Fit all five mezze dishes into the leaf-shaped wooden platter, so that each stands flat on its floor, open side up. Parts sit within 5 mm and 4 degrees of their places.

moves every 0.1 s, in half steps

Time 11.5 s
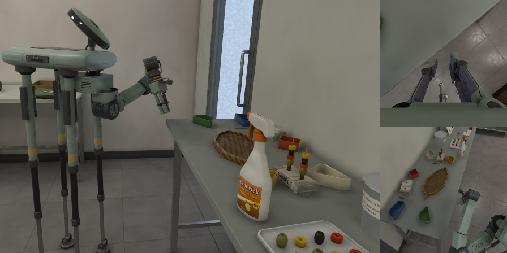C516 R476588643536591481458497409027e436572732

R570502591499468490500e425502538
R571502593499466490500
R572502592499468490500
R574504593500468488500
R569504590501470489500
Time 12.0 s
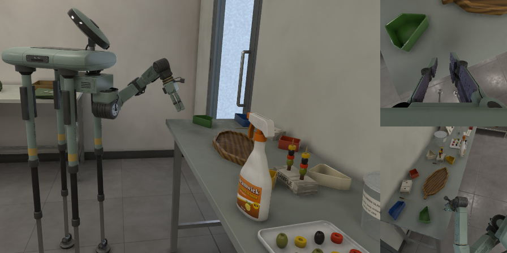C516 R493589666547588491483498401027e421576740

R569506590501470489500
R572506592501470489500
R572508592501470489500
R568510587501470489500
R565512583501472489500
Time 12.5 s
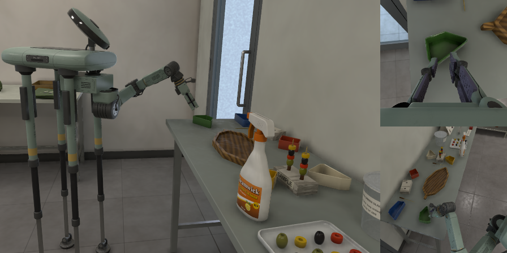C516 R513591693555583507514499401027e416578742

R558512572502476492500
R548512557504480493500
R536512541503486495500
R525514526502492497500
R514510512502496497500
